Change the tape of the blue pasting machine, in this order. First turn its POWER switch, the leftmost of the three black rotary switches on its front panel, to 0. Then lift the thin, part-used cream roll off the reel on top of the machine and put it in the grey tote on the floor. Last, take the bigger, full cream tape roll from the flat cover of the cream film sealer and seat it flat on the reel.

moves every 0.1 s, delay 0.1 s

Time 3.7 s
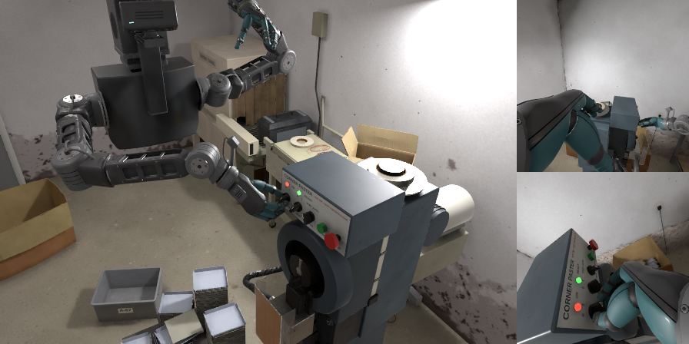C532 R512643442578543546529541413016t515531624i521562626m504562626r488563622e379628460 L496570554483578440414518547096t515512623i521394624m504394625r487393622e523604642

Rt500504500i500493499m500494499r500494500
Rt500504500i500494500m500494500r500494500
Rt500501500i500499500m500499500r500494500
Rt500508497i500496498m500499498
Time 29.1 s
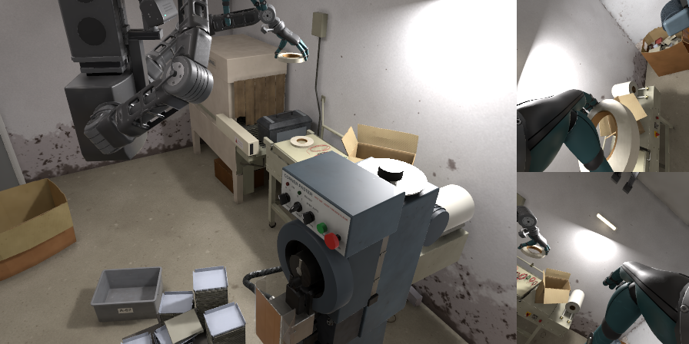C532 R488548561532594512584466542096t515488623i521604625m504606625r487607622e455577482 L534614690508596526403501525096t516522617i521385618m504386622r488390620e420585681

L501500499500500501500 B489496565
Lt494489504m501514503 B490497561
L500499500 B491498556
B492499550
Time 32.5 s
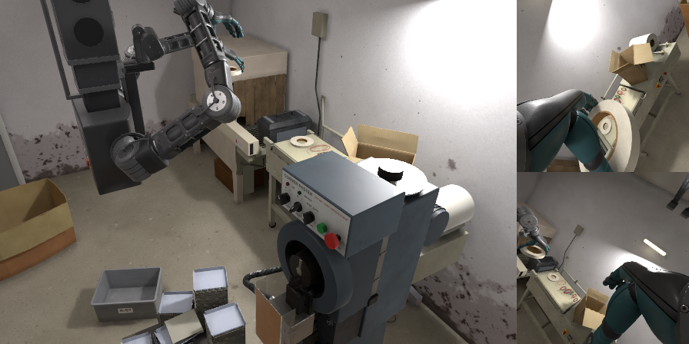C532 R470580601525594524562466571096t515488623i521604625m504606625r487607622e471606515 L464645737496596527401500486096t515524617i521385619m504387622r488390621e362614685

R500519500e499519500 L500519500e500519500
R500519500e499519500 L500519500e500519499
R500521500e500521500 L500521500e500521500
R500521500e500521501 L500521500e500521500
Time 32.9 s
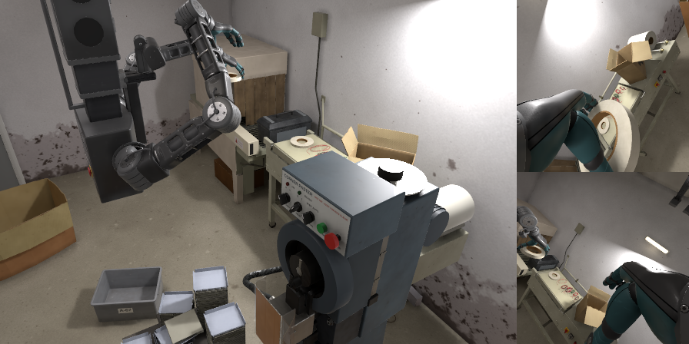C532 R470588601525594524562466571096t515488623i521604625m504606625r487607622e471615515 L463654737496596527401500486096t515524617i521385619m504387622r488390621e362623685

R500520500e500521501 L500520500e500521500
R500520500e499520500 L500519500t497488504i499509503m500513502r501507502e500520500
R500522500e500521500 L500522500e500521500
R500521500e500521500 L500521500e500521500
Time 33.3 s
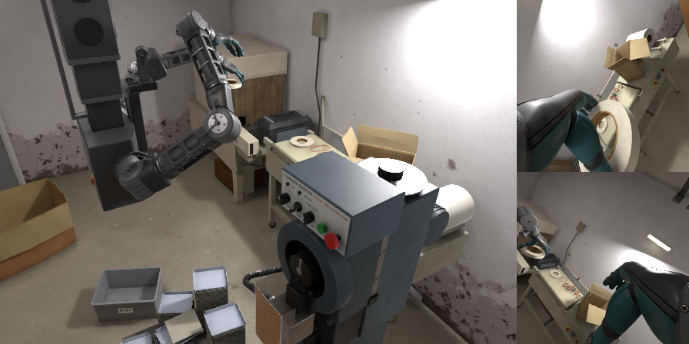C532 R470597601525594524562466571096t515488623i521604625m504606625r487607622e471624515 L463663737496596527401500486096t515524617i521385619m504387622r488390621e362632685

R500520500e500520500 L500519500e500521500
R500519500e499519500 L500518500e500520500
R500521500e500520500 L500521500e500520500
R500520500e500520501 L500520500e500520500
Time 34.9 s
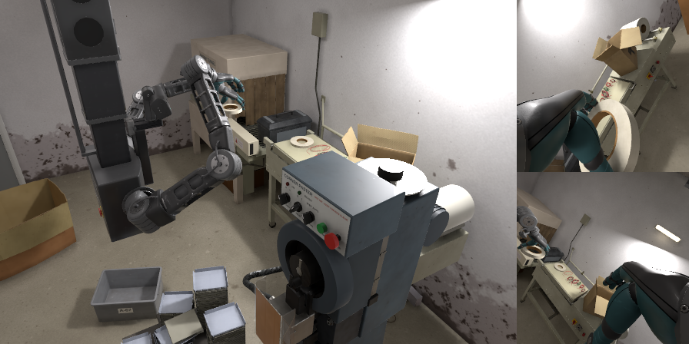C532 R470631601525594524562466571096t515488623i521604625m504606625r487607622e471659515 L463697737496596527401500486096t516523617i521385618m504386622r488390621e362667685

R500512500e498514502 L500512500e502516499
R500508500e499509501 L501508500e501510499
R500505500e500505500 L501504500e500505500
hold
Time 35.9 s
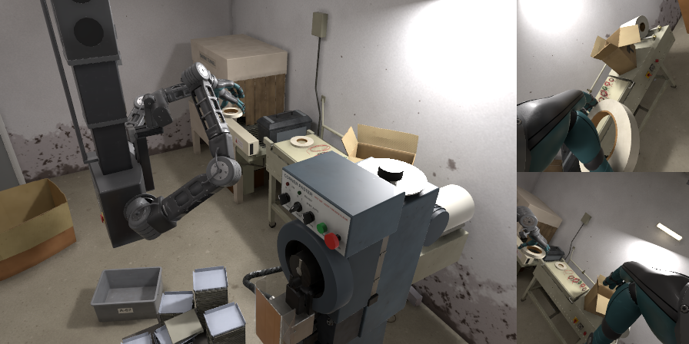C532 R470637601525594524562466571096t515488623i521604625m504606625r487607622e471666515 L464703737496596527401500486096t516522617i521385618m504386622r488390621e362674685

R500511500e500511500 L500511500e500511500
R500514500e499514500 L500514500e500514500
R500518500e499518500 L500518500e500518500
R500521500e500521500 L500520500e500521500
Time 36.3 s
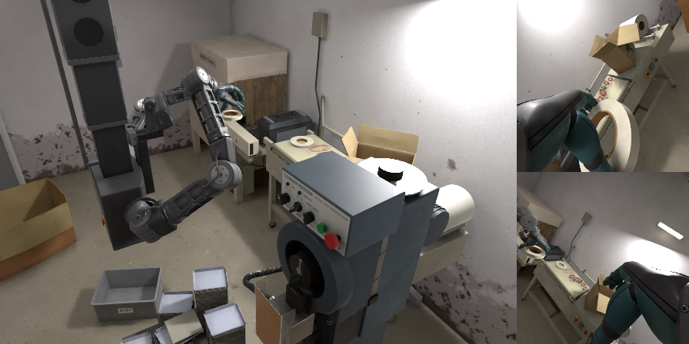C532 R470642601525594524562466571096t515488623i521604625m504606625r487607622e471670515 L464707737496596527401500486096t516522617i521385618m504386622r488390621e362678685

R500524500e501523499 L500523500e499522501
R500526500e502524499 L500525500e498522501
R500524500e501523499 L500524500e499521501
R500521500e500521500 L500521500e500521500
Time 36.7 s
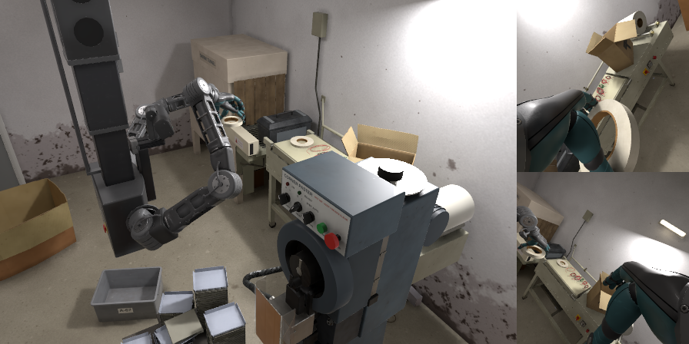C532 R470652601525594524562466571096t515488623i521604625m504606625r487607622e471680515 L464717737496596527401500486096t516522617i521385618m504386622r488390621e362688685

R500521500e500521500 L500521500e500521500
R500522500e500521500 L500522500e500521500
R500522500e500521500 L500522500e499521500
R500520500e499520500 L500519500e500520500
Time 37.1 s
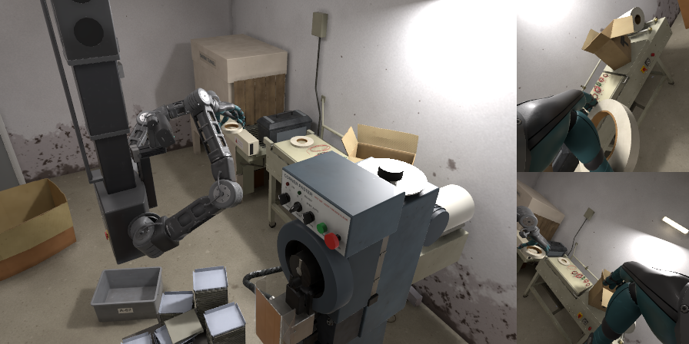C532 R470661601525594524562466571096t515488623i521604625m504606625r487607622e471689515 L464727737496596527401500486096t516522617i521385618m504386622r488390621e362697685

R500520500e500521500 L500520500e500521500
R500520501e500520501 L500520500t494489503i499510504m501514502r502508502e500521500
R500520501e500520501 L500520500e500520500
R500519500e500519500 L500519500e500519500
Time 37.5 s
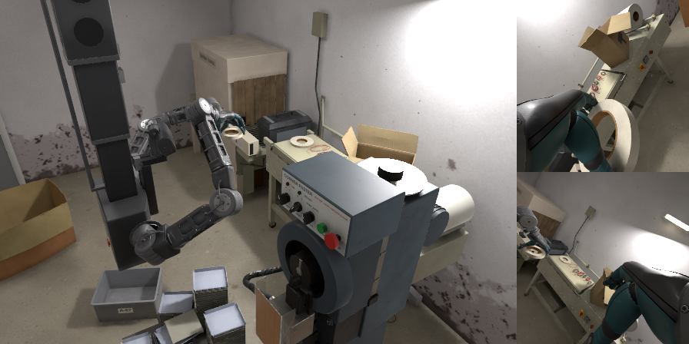C532 R470670601525594524562466571096t515488623i521604625m504606625r487607622e471698515 L464736737496596527401500486096t516522617i521385618m504386622r488390621e362706685

R500519500e500520500 L500519500e500519500
R500520500e500520500 L500519500e500520500
R500520500e500520500 L500519500e500520500
R500520500e500520499 L500520500e500520500
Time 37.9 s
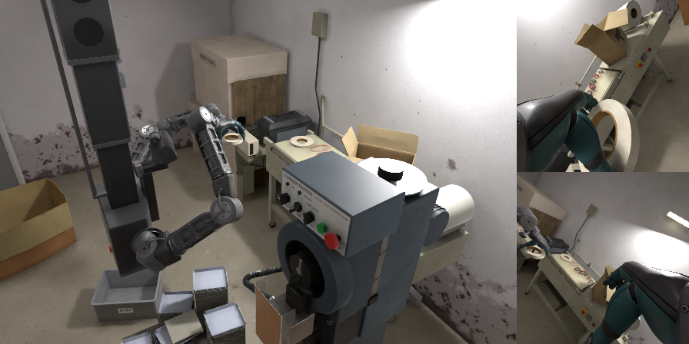C532 R470678601525594524562466571096t515488623i521604625m504606625r487607622e471706515 L463744737496596527401500486096t515522617i522384618m504386622r488390621e362714685

R500520500e500520500 L500520500e500520500
R500520500e500520500 L500519500e500520500
R500519500e500520500 L500519500e500519500
R500519500e500520500 L500519501e500519500
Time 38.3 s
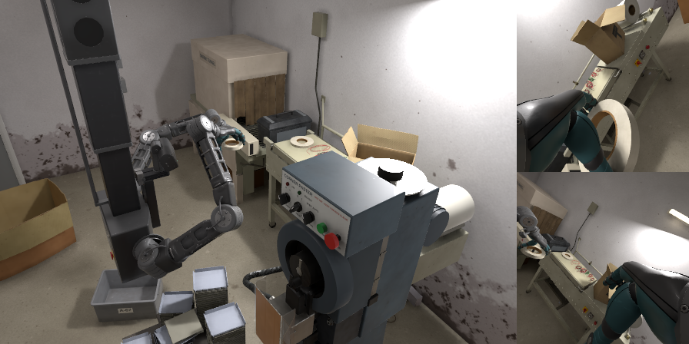C532 R470687601525594524562466571096t515488623i521604625m504606625r487607622e471715515 L464753737496596527401500486096t515522617i522384618m504386622r488390621e362723685

R500519500e500519500 L500519500e500519500
R500519500e500519500 L500519500e500519500
R500519500e500519500 L500519500e500519500
R500519500e499519500 L500518500e500519499
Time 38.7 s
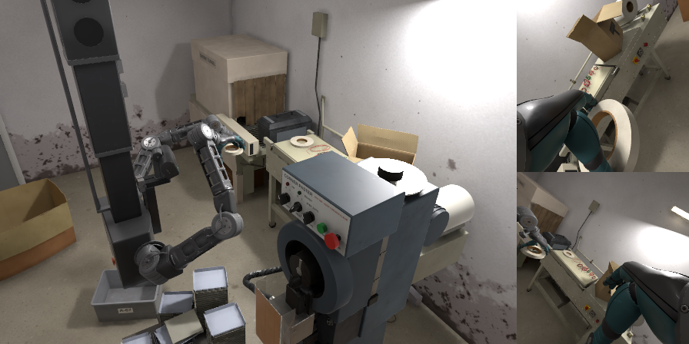C532 R470695601525594524562466571096t515488623i521604625m504606625r487607622e471723515 L463761737496596527401500486096t515522617i522384618m504386622r488390621e362731685

R500521500e500521500 L500521500e500521500
R500522500e500522500 L500521500e500521500
R500521500e500521500 L500521500e500521500
R500521500e500521500 L500520500t496489504r501509502e500521500
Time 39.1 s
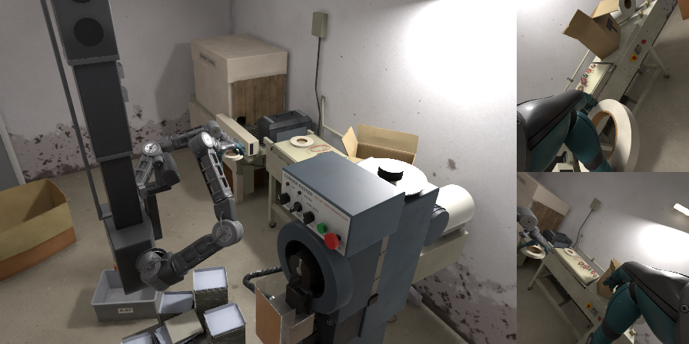C532 R470704601525594524562466571096t515488623i521604625m504606625r487607622e471732515 L463770737496596527401500486096t515522617i522384618m504386622r488390621e362740685

R500521500e500521500 L500521500e500521500
R500521500e500521500 L500521500e500521500
R500520500e500520500 L500520500t496488504i499509504m501513503r501509503e500521500
R500520500e500520500 L500520500e500520500
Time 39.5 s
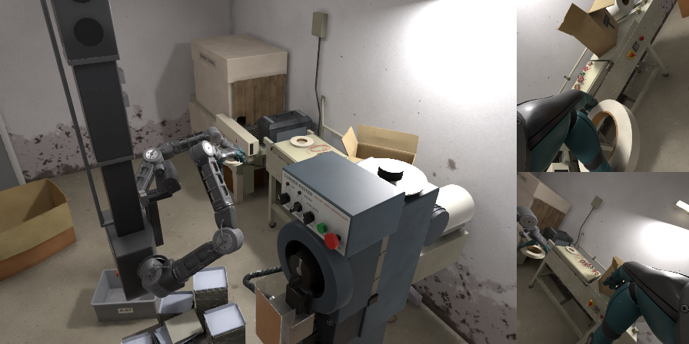C532 R470713601525594524562466571096t515488623i521604625m504606625r487607622e471741515 L463779737496596527401500486096t515524617i522385619m504387622r488390621e362749685

R500520500e500520500 L500519500e501520500
R500518500e499519501 L500518500r501507502e501520499
R500515500e497518502 L500516500e502520499
R500512501e498514502 L500512500e502516499
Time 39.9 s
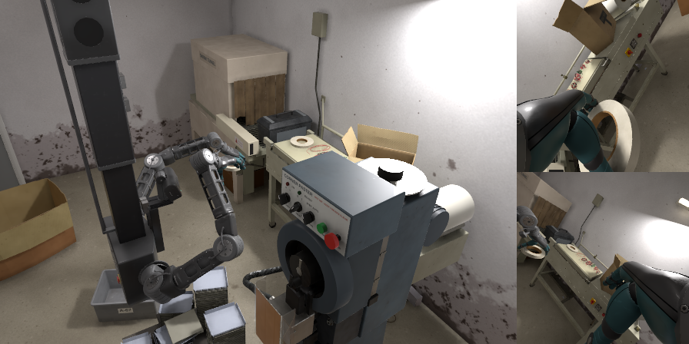C532 R470721600525594524562466571096t515488623i521604625m504606625r487607622e471749515 L463787737496596527401500486096t515524617i522385619m504387622r488390621e362757685

R501509500e499510500 L501508500e501510499
R500505500 L501504500
hold
hold
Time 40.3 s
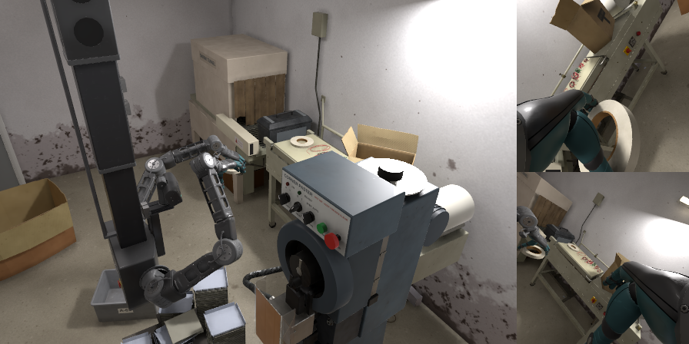C532 R470725601525594524562466571096t515488623i521604625m504606625r487607622e470754515 L463791737496596527401500486096t515524617i522385619m504387622r488390621e362762685

hold
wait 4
Lt497488504i498509503
hold
hold
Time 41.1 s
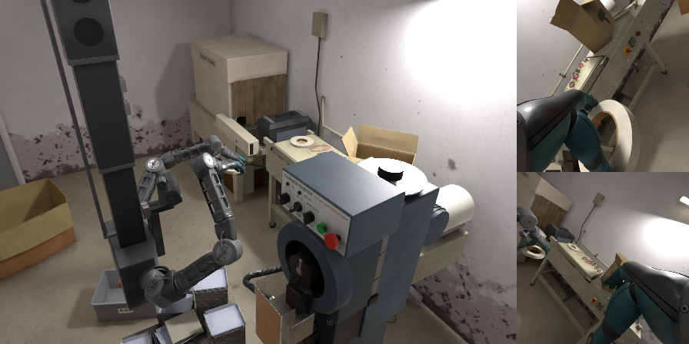C532 R470725601525594524562466571096t515488623i521604625m504606625r487607622e470754515 L463791737496596527401500486096t515524617i522385619m504387622r488390621e362762685

hold
hold
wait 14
L493505501500499500500
L485511502499498501500
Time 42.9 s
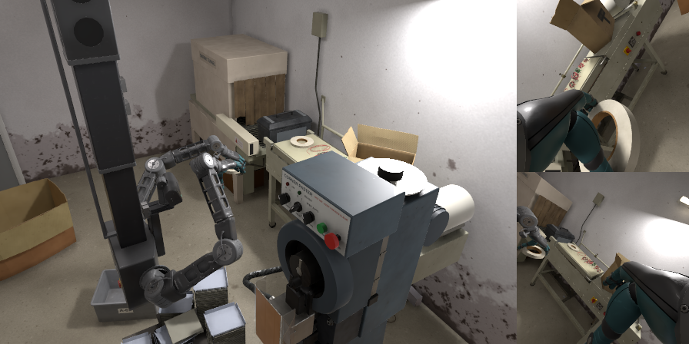C532 R470725601525594524562466571096t515488623i521604625m504606625r487607622e470754515 L463791737496596527401500486096t515524617i521385619m504387622r488390621e362762685

L473520504499496501500t496488504i499508503
L464527504499495502500
L458532505498494502500
L457533505498493502500
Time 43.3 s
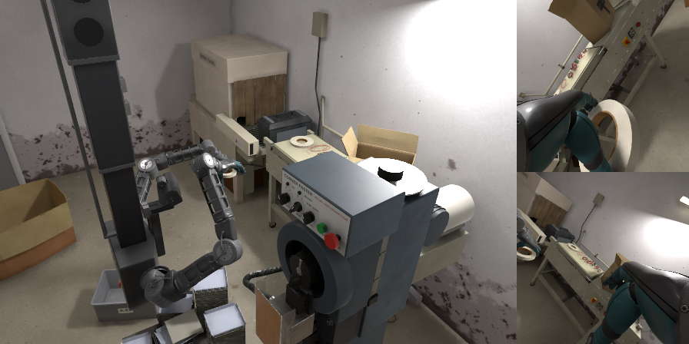C532 R470725601525594524562466571096t515488623i521604625m504606625r487607622e470754515 L451801739492596526402498480096t515524617i521385619m504387622r488390621e351765688

L456534506498493502500
L456534505498494503500
L456535504498494503500
L457535502498493503500
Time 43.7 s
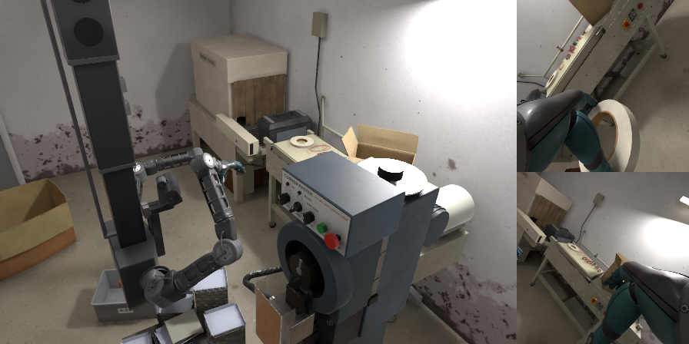C532 R470725601525594524562466571096t515488623i521604625m504606625r487607622e471754515 L432815742487597522405494470096t515524617i521385619m504387622r488390621e333773691

L457536500498493502500
L458536497498493502500
L458537496497493502500
L459537495497493503500
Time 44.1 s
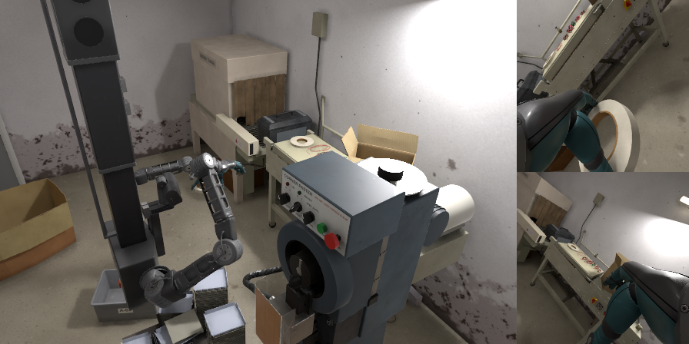C532 R470725601525594524562466571096t515488623i521604625m504606625r487607622e470754515 L415829742483597518408491462096t515524617i521385619m504387622r488390621e318788690

L459537495498493503500
L459536495498493502500e475549483
L459537494498493502500e476545479
L460538492498493502500e477540476
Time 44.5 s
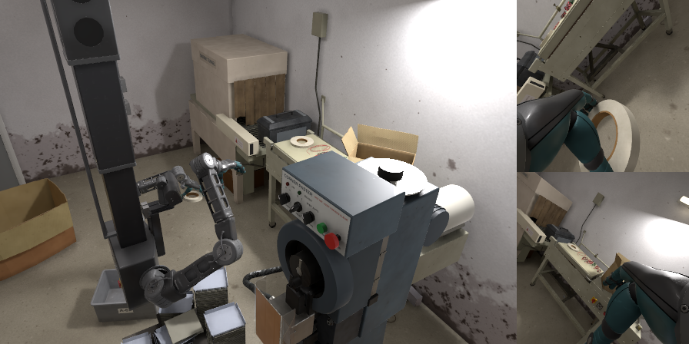C532 R470725601525594524562466571096t515488623i521604625m504606625r487607622e470754515 L395847739478597512414486452096t515524617i521385619m504387622r488390621e305810685

L462539489497493502500
L463539486497493502500
L464539485498493502500
L463540484497493502500
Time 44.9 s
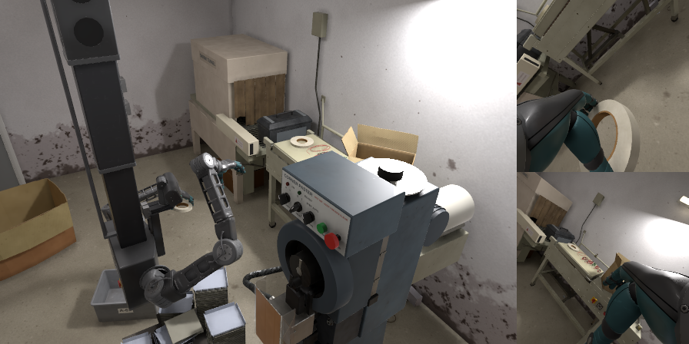C532 R470725601525594524562466571096t515488623i521604625m504606625r487607622e470754515 L378864734474596506420482443096t515524617i521385619m504387622r488390621e296826674

L463540484497493502500e480519467
L464539484497493502500e480514467
L465539483498493502500
L467540481497492502500
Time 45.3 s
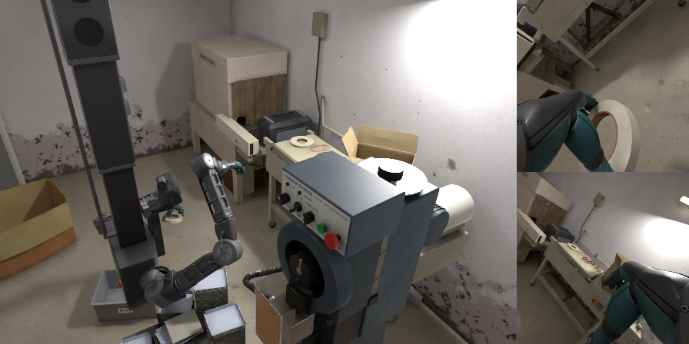C532 R470725601525594524562466571096t515488623i521604625m504606625r487607622e470754515 L362881727472596500426478436096t515524617i521385619m504387622r488390621e287835659

L469540477497493501500
L470540476497493501500
L470540475497493501500e494519458
L470540475497493501500e498520458
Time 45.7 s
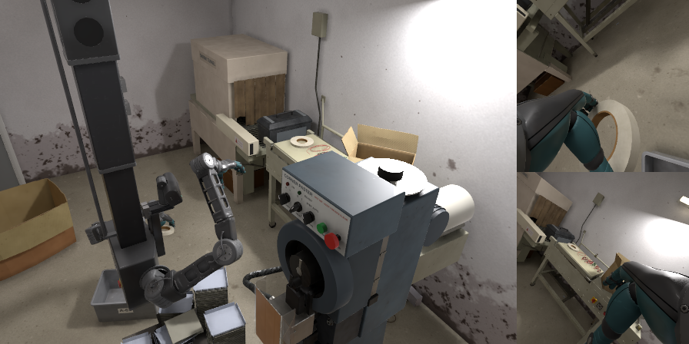C532 R470725601525594524562466571096t515488623i521604625m504606625r487607622e470754515 L349896718470595493433474430096t515524617i521385619m504387622r488390621e281841644

L472540474497493501500
L472540474498493501500
L472540473498493501500t495488504i500507503
L474540471497493501500
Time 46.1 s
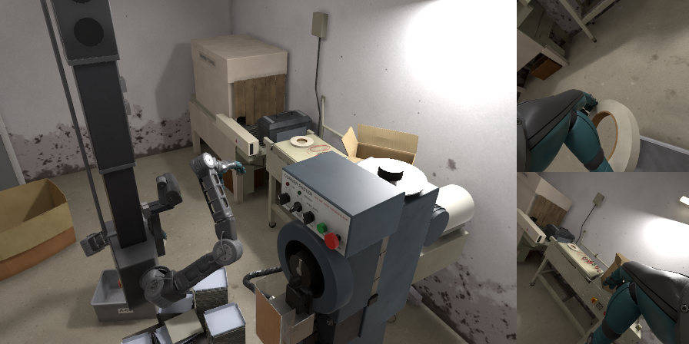C532 R470725601525594524562466571096t515488623i521604625m504606625r487607622e470754515 L335916706470594486442470424096t515524617i521385619m504387622r488390621e279847628

L477540469497493501500
R501500500 L478540468497493500500
L478540467497493500500
L477539468498493501500
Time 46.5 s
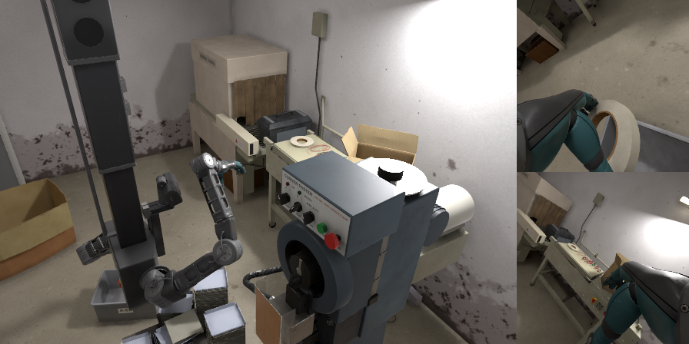C532 R470725601525594524562466571096t515488623i521604625m504606625r487607622e470754515 L325933692471593479451466420096t515524617i522385619m504387622r488390621e279848614

L478538469498494501500
L481535471498495500500e501499485
L486526478498496500500e499497492
L490517487499497500500
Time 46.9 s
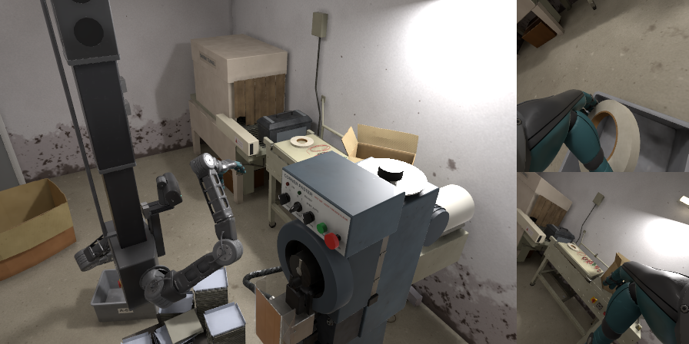C532 R470725600525594524562466571096t515488623i521604625m504606625r487607622e470754515 L316949678473592473458463417096t515524617i522385619m504387622r488390621e281849604

L495508494499498500500t497488504m500513502
hold
hold
hold
hold
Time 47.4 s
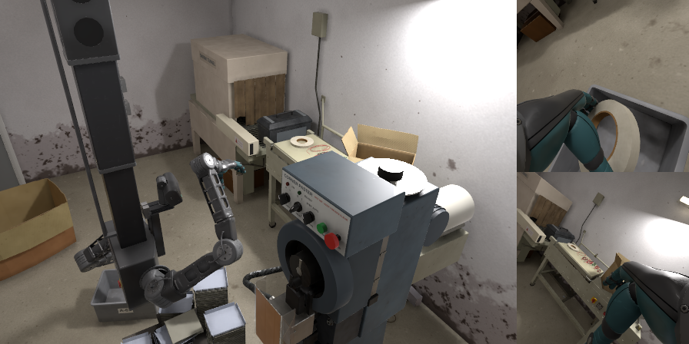C532 R470725601525594524562466571096t515488623i521604625m504606625r487607622e470754515 L314952676473592471460462417096t515524617i522385619m504387622r488390621e281849603

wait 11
Lt497488504i498508503
hold
hold
hold
L500508501
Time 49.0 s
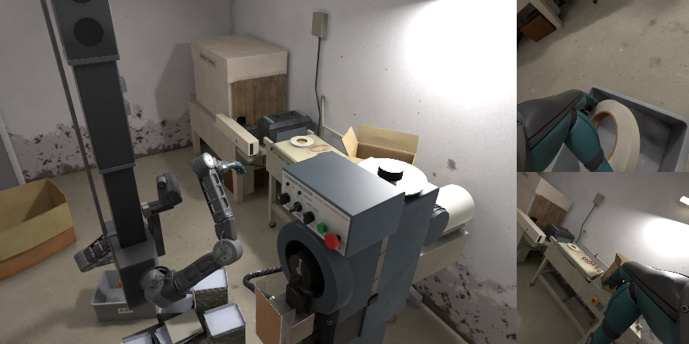C532 R470725601525594524562466571096t515488623i521604625m504606625r487607622e470754515 L314952676473592471460462417096t515524617i521385619m504387622r488390621e281849603

L500518501501500500500
L500532501
R500500500 L500544500
L501552501
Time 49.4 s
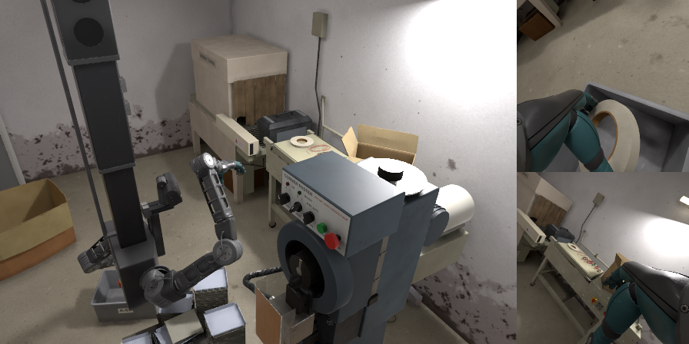C532 R470725601525594524562466571096t515488623i521604625m504606625r487607622e470754515 L313962676473592472460463416096t515524617i521385619m504387622r488390621e284853605

L501555502
L501556501
L501556500
L501552500
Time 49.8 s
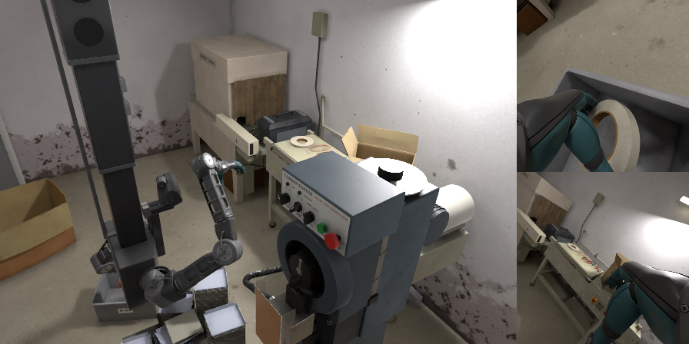C532 R470725601525594524562466571096t515488623i521604625m504606625r487607622e470754515 L314986677473592472460463416096t515524617i521385619m504387622r488390621e294863613

L501548499500500500500
L501540500
L500531500500500500500
L499520500e531507525
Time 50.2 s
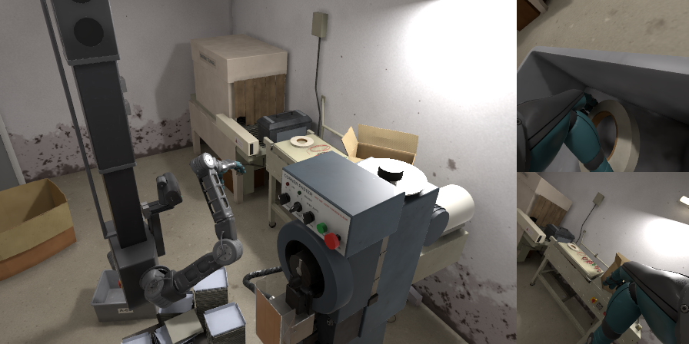C532 R470725601525594524562466571096t515488623i521604625m504606625r487607622e470754515 L314999676474592472459463417096t515524617i521385619m504387622r488390621e309871627

L497511501e524505515
L498506500e513503507
L498502500e505501503
Le501500501
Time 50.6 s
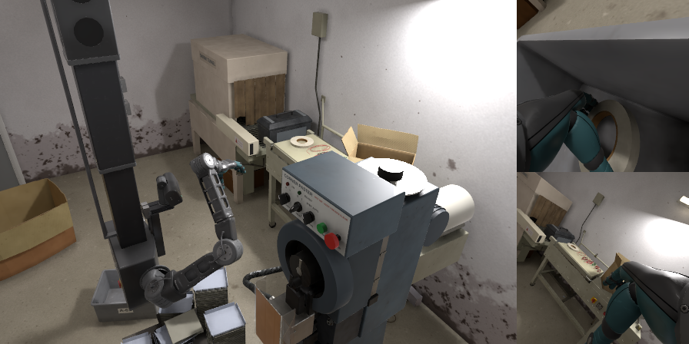C532 R470725601525594524562466571096t515488623i521604625m504606625r487607622e470754515 L314999677474592472460463416096t515524617i521385619m504387622r488390621e319873635

hold
hold
hold
hold
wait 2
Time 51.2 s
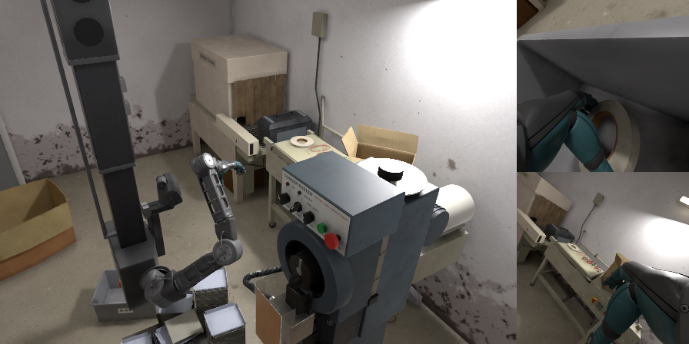C532 R470725601525594524562466571096t515488623i521604625m504606625r487607622e470754515 L314999677473592472460463416096t515524617i521385619m504387622r488390621e320873635

hold
Lt495488504i500508503m501513502
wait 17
Lt497488504i498507503
hold
hold
Li499507503m501511502r501506502
Lt500496502i500503501m501504501r500503501
Lt500501500i500499500m500499500r500499500
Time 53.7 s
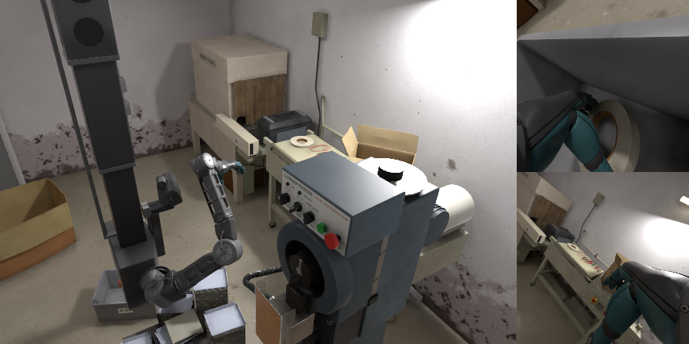C532 R470725601525594524562466571096t515488623i521604625m504606625r487607622e470754515 L314999677473592472460463416096t515524617i521384619m504387622r488390621e320873635

Lt499503498i500497498m500497498r500497498
Lt499504497i500496497m500496497r500496497
Lt499508493i500490491m500488489r500482487
Lt500506494i500493494m500490492r500486489
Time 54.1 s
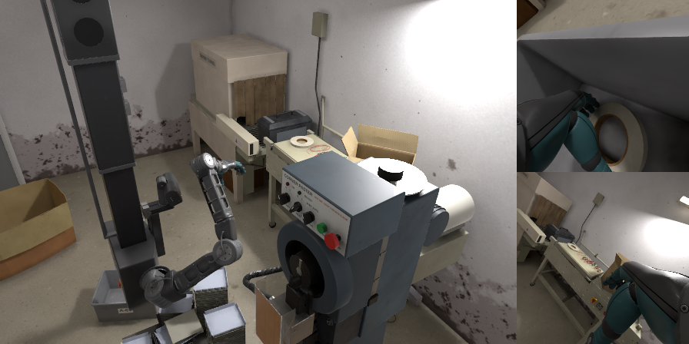C532 R470725601525594524562466571096t515488623i521604625m504606625r487607622e470754515 L314999677473592472460463416096t515526616i521382617m504384621r487388620e320873635

Lm500493494
Lt500500499
L500496500t500499501
L500491499e477494492
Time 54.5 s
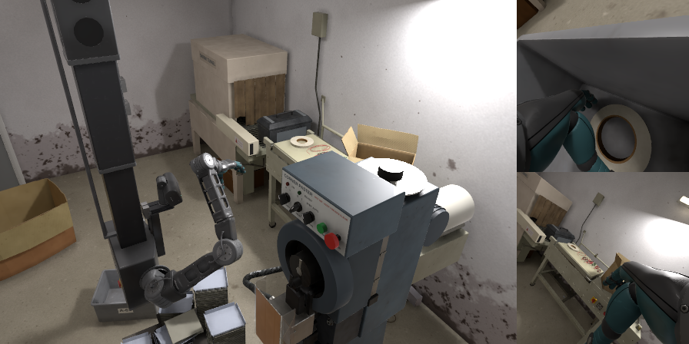C532 R470725601525594524562466571096t515488623i521604625m504606625r487607622e470754515 L314999677473592472460463416096t515533610i521374611m504374612r487374608e320873635

L500483498m500501500e467491481
L499474499e464490471
L498465500
L499455500
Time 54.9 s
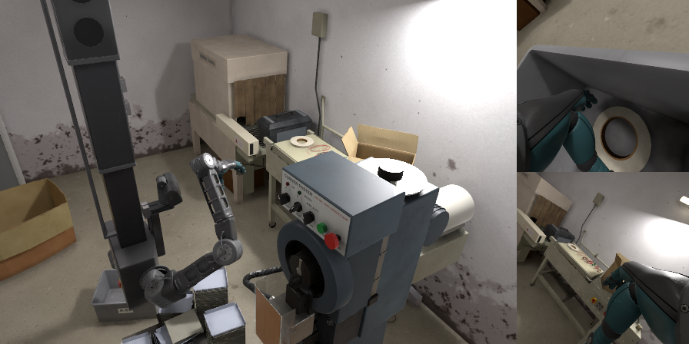C532 R470725601525594524562466571096t515488623i521604625m504606625r487607622e470754515 L314999677473592472459463417096t515532611i521374611m504374612r487373608e307870628

L499448500
L499444500500500500500
L499444500
L500445499
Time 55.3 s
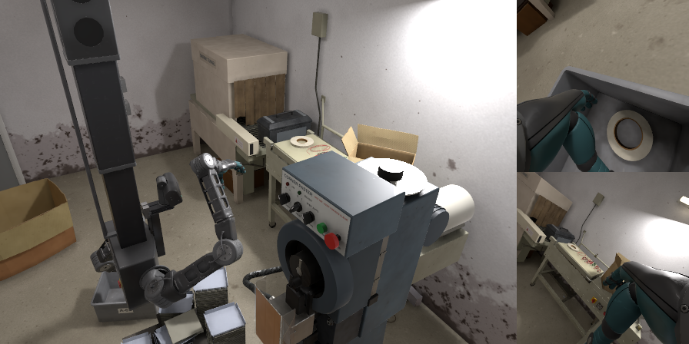C532 R470725601525594524562466571096t515488623i521604625m504606625r487607622e470754515 L313981677473592472460463416096t515532611i521374611m504374612r487373608e291861615

L501446501
L502447504500500499500
L503450512501500499500
L504455522503499499500e491488500
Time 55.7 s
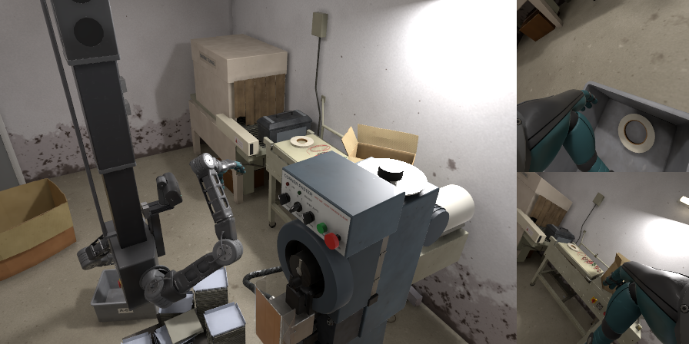C532 R470725601525594524562466571096t515488623i521604625m504606625r487607622e470754515 L314958677473592473460464416096t515532611i521374611m504374612r487373608e280850608

L506459531504498499500e501501498
L507461537505498499500e509512499
L508463539505498499500e511515503
L506463539505498500500e507509511
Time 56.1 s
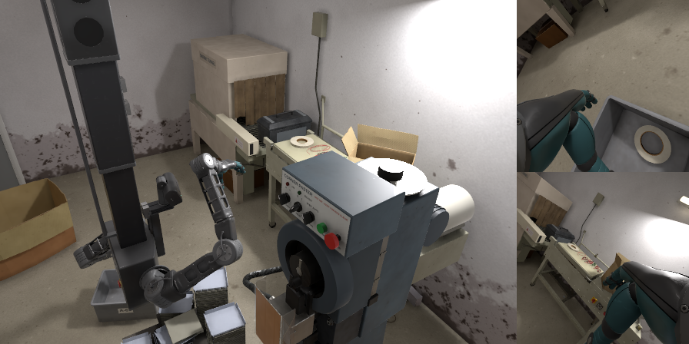C532 R470725601525594524562466571096t515488623i521604625m504606625r487607622e470754515 L316939690475594478461469413096t515532611i521374611m504374612r487373608e280848607

L505462539506498500500
L505461540506498500500
L505461539506498500500
L506461538505498500500
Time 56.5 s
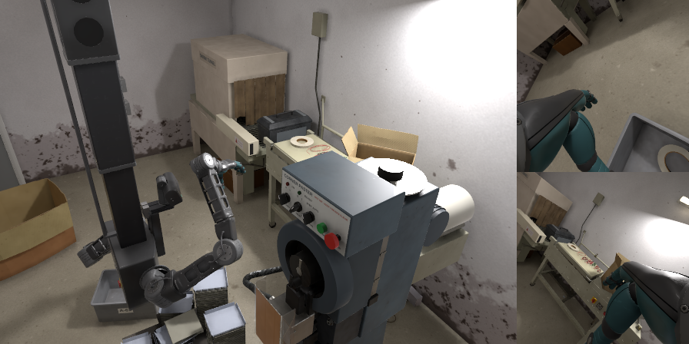C532 R470725601525594524562466571096t515488623i521604625m504606625r487607622e471754515 L319923707476596485464477410096t515532611i521374611m504374612r487373608e281851614

L506461537505498499500
L506460537506498499500
L505459535506498500500
L506457533506498500500
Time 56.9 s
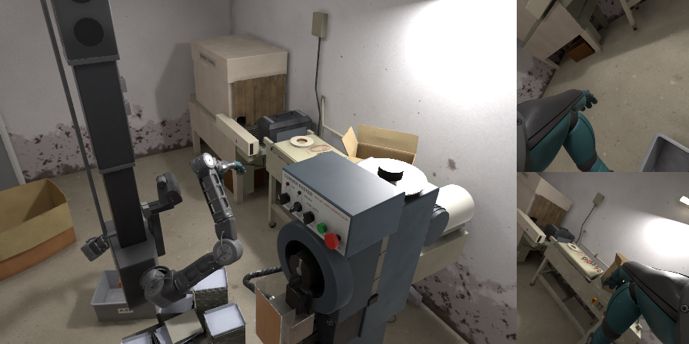C532 R470725601525594524562466571096t515488623i521604625m504606625r487607622e471754515 L322906723478597492467485407096t515532611i521374611m504374612r487373608e282850625

L506455530506498500500
L507454528506498500500
L507454527506498500500e501490527
L507456526505498500500
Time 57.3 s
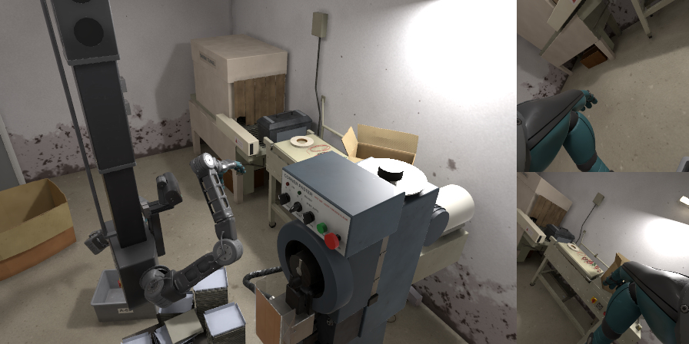C532 R470725601525594524562466571096t515488623i521604625m504606625r487607622e471754515 L325887737478598500470493405096t515532611i521374611m504374612r487373608e283848636

L505463521504498500500
L504473515503499500500
L503484509502499500500
L501494503
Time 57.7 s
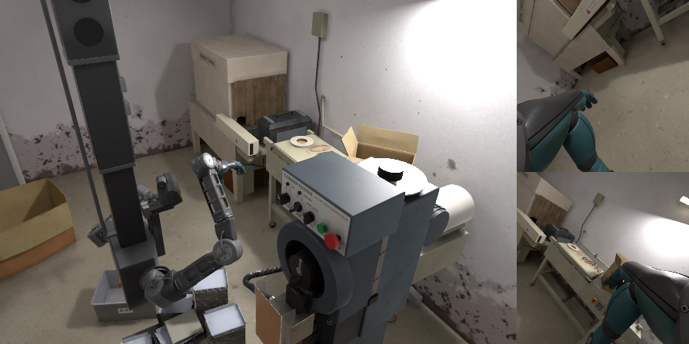C532 R470725601525594524562466571096t515488623i521604625m504606625r487607622e470754515 L327871746479597506472499404096t515532611i521374611m504374612r487373608e284844645

hold
hold
L500500500
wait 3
R500499500
